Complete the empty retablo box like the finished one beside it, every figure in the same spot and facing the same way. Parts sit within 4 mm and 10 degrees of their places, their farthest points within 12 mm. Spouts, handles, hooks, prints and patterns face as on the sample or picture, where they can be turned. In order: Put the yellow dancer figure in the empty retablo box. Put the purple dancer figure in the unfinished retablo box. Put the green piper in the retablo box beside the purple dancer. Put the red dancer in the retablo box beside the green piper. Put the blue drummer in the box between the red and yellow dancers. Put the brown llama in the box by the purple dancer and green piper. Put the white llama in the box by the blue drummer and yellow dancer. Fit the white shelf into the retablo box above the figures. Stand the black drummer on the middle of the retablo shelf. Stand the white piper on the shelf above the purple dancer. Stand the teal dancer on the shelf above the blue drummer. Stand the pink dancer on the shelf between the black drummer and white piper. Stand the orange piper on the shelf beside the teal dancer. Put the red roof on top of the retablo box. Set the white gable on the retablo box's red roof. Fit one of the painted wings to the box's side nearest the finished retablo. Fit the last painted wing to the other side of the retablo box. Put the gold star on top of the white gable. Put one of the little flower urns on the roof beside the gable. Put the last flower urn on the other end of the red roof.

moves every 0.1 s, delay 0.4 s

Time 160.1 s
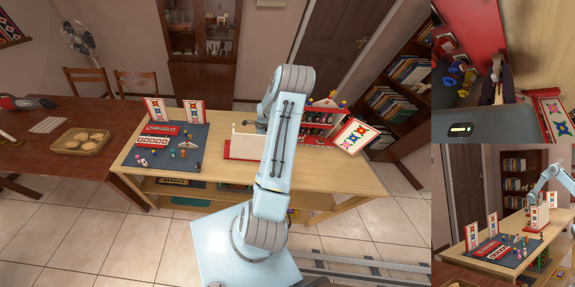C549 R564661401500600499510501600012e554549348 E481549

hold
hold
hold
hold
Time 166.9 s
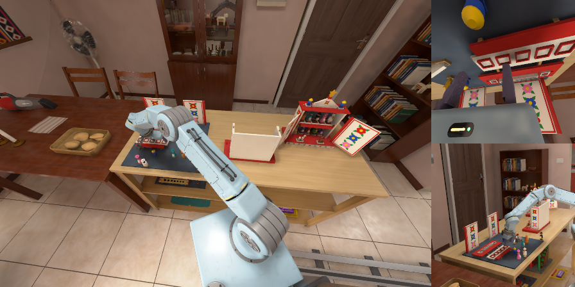C549 R407663395503596529401500511066e469578340 E481549

hold
R500500500
hold
hold
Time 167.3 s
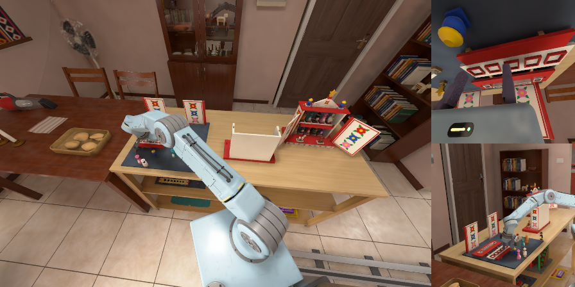C549 R402666395503596529400500510067e464586340 E481549

hold
R500500503
R500501506
R500503511
R500505514
R500506513
R500507510
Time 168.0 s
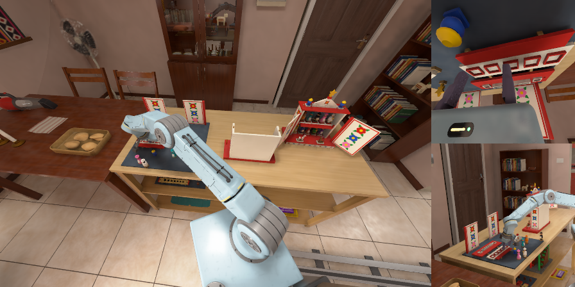C549 R402666396503596529400500510067e464586340 E481549

R500508506501499500500
R501508502
R502505500
R502503500
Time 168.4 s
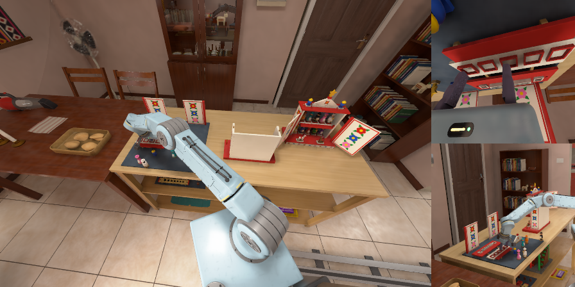C549 R402668401503596529400500510067e464592342 E481549

hold
hold
R501502500500500500460
R501502500500500500490
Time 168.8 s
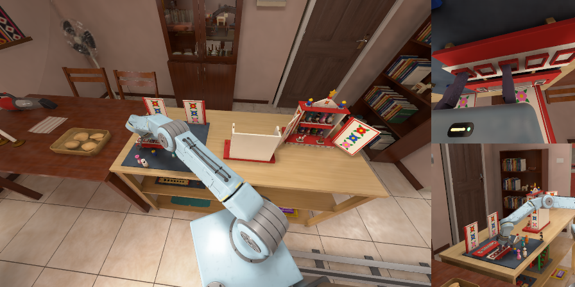C549 R402671402503595530400500509066e464594343 E481549

R500502500500500500460
R500502500500501500460
R500502500500500500490
R500502500499500500490
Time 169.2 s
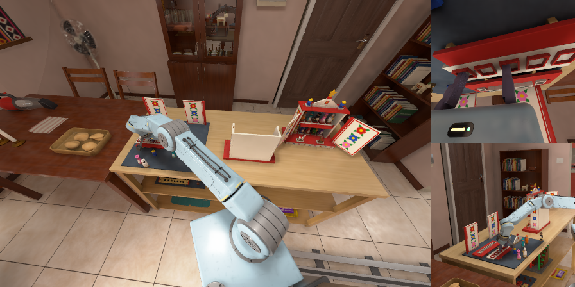C549 R402671402503595530400500509064e464594343 E481549

R500502500499500500490
hold
R500500500
R500497500
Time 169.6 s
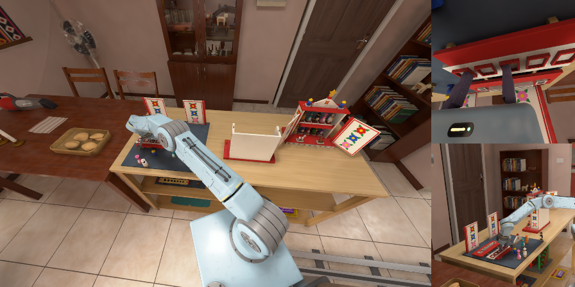C549 R402671402503595530400500509056e464594343 E481549

R500493500
R500488500
R500487500
R500489500e504495502
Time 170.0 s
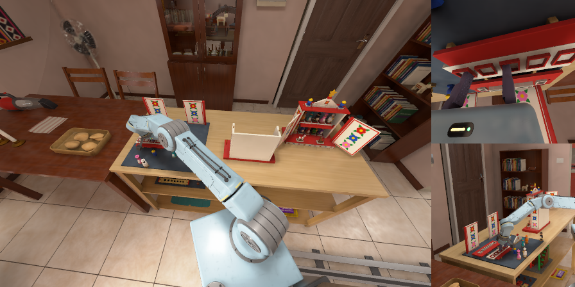C549 R403671402503595530400500509055e464594343 E481549

R500493500
hold
hold
hold
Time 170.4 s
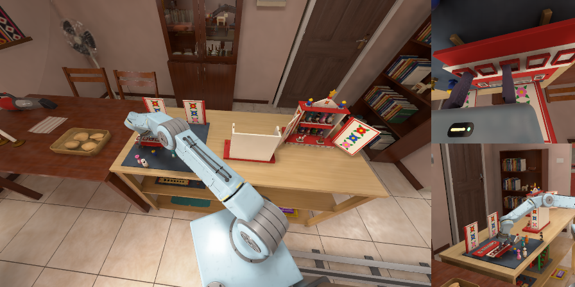C549 R403666402503595530400500509055e464592342 E481549

hold
R502497500500502501500
R506495499500504501500
R512492500499508501500
R518490500499511501500
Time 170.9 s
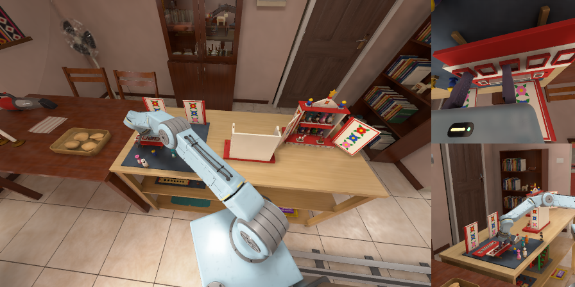C549 R403665402503595530400500509055e465591343 E481549

R526487501498514502500
R530486501498516502500
R528487502498515502500
R522490501498512501500
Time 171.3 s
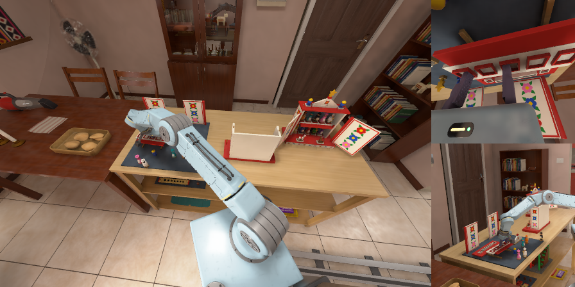C549 R406662402504596529402499518055e467588343 E481549

R516493500499509501500
R513495500499507501500
R515493501499507501500
R519492501499510501500
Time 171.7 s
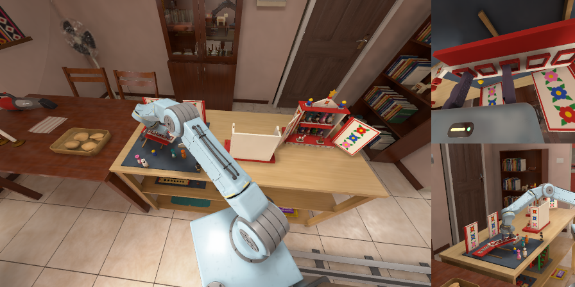C549 R418657403508597525408497539055e473577344 E481549

R524490501498513501500
R529489502498516501500
R532489502498517502500
R532490501498518502500
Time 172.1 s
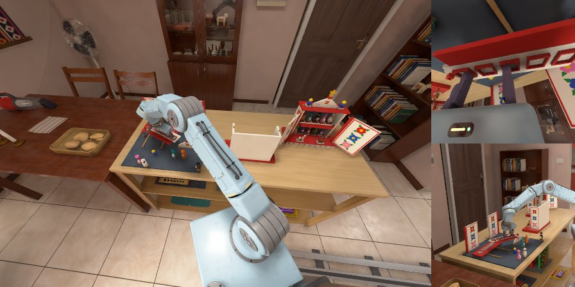C549 R425654403509597522414496551055e477572344 E481549

R532491501498518501500
R532492501498518501500
R531492501498518501500e518488501
R529493501499517501500e517489502
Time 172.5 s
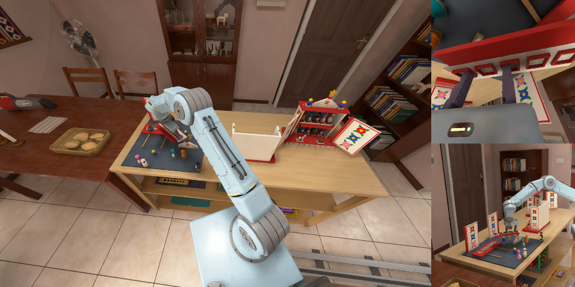C549 R438649404511598517429496570055e484565344 E481549

R524495501499514501500
R519496501499511501500
R514498501499508500500
R512499501499507500500
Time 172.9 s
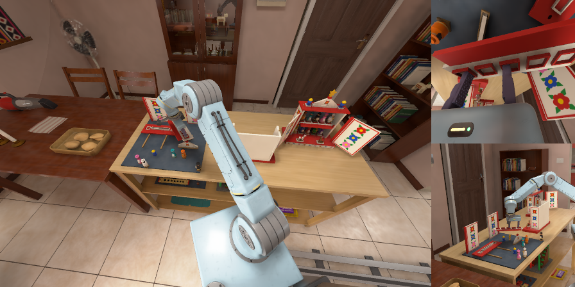C549 R452646405514598511451497587055e491558344 E481549

R514498500500509500500
R519497501500512500500
R525496501499515501500
R529496501498517501500
